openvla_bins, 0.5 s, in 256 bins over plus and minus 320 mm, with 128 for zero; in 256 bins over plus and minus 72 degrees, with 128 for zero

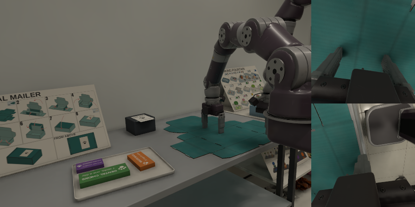R 445 109 822, 6 98 20, 52 14 -84, 0. L 276 119 1021, 7 98 20, -52 -14 85, 94. Base. Camera 1153, -7 -98 -20

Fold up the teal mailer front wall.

127 128 129 128 128 128 0 126 127 132 128 128 128 255 128 128 128
